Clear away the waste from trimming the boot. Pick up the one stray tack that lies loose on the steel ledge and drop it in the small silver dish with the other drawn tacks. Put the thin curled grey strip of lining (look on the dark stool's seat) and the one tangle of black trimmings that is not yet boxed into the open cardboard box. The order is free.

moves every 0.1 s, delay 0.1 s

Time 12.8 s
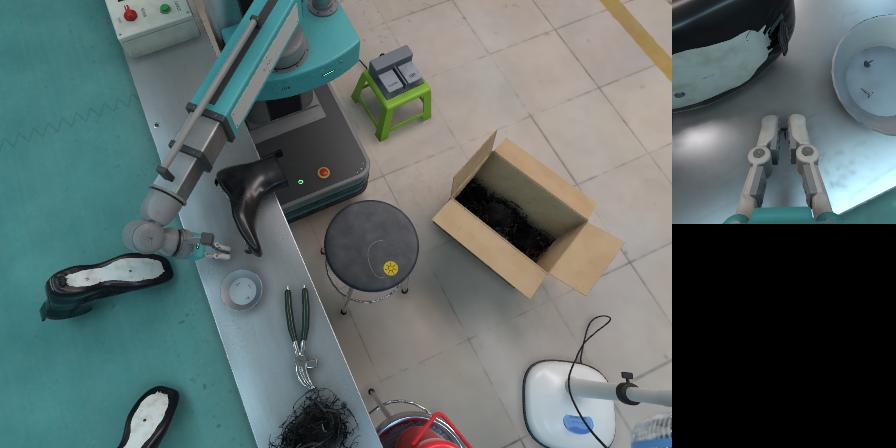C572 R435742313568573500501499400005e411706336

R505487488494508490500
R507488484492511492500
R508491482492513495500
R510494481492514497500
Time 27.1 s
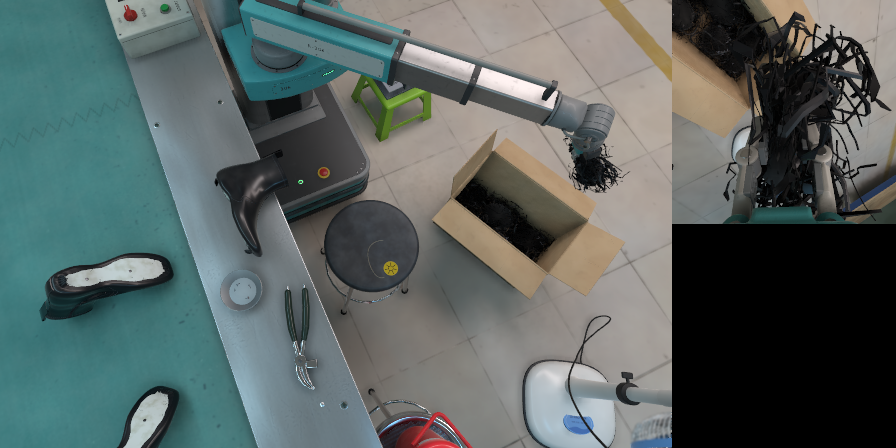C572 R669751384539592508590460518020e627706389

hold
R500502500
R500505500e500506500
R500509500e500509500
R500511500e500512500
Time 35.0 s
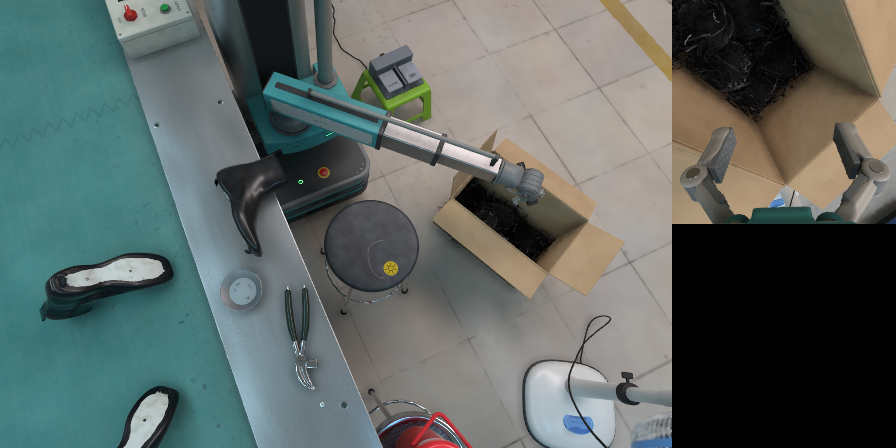C572 R669834384540591508590459518070e627789389

R496490499505505489500
R494487497506507486500
R492485495507508486500
R489484493508509486460
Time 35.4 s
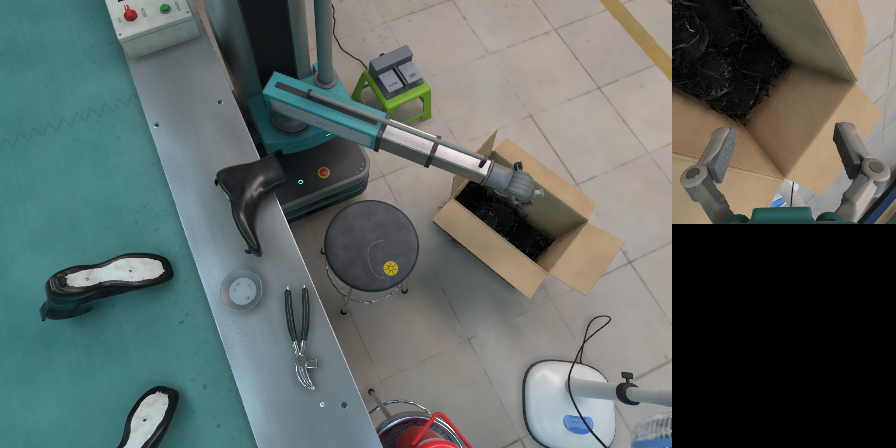C572 R667829383557582511582443506070e618789388

R487484491509510487460
R484485491510510489460
R482485488510510490460
R480485487511510490461
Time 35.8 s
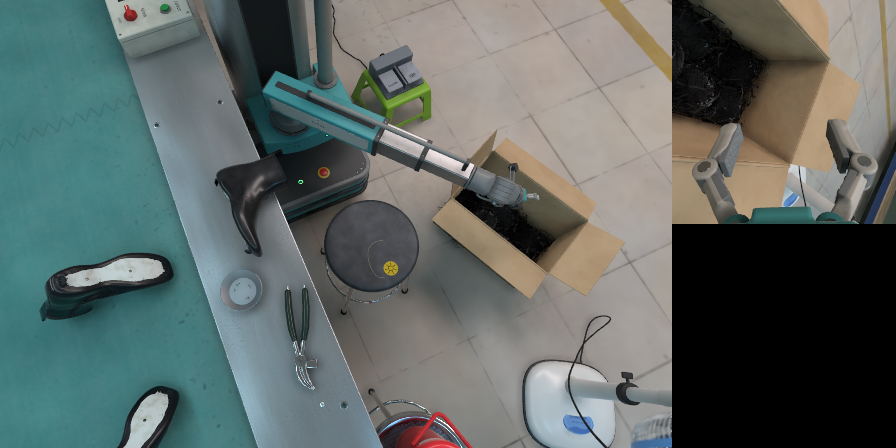C572 R660823379572568512569429486057e605789385

R478486486511511491500
R476487485511511492500
R474487483512511493500
R472488482512511493500
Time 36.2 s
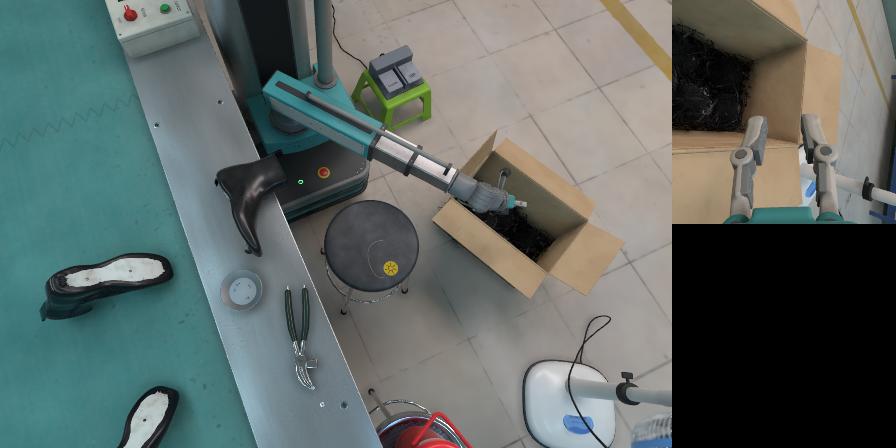C572 R652817373581558510557426465026e590789381

R470489481512512494500
R469490481513512494500
R467491480513511495500
R465492479513511495500
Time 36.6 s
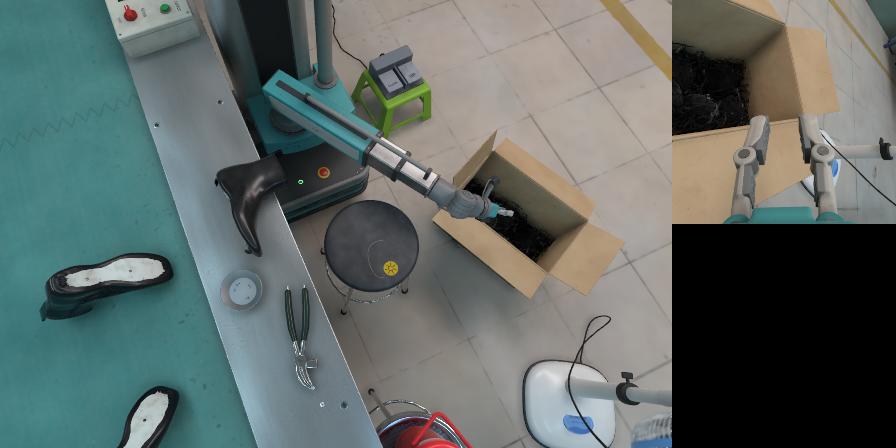C572 R638812365588548505542430442022e575789377

R464492479513511495500
R462493479513512496500
R461494479513512496500
R460495478513512496500
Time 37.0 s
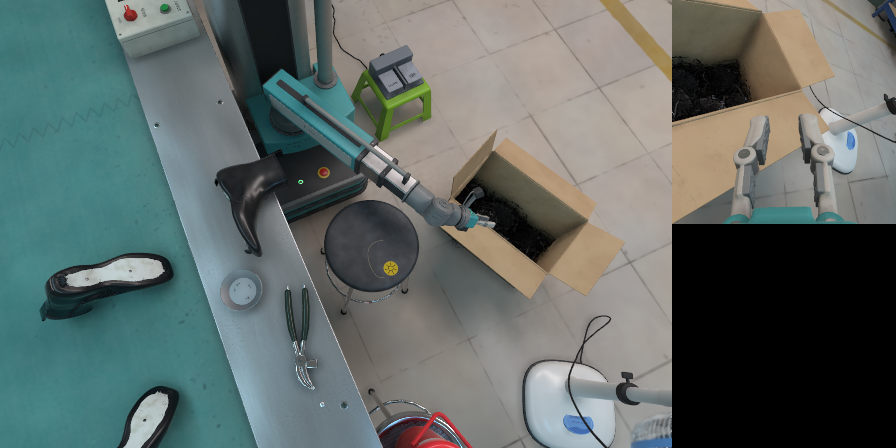C572 R622809356591541499525441423022e559789372

R459496478513512497500
R458496478513512497500
R457497478512512497500
R457498479512512497500
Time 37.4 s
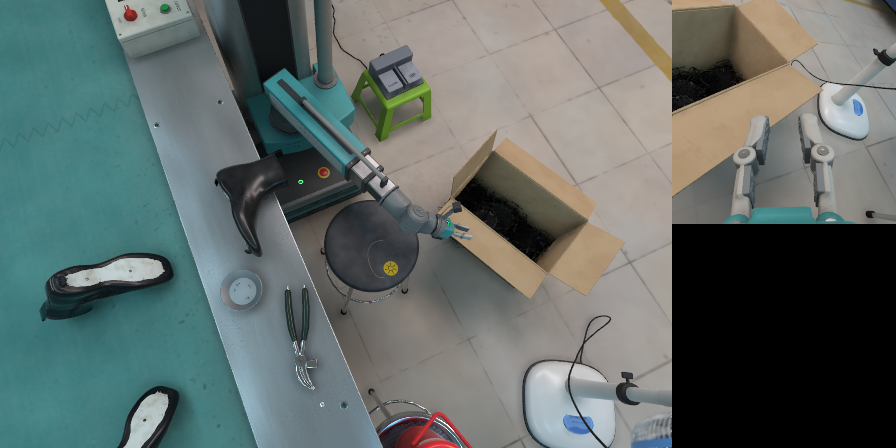C572 R601807344592537488505460409022e542789369

R456498479513513497500
R456499479513513497500
R456499479512512497500
R455500479512512497500
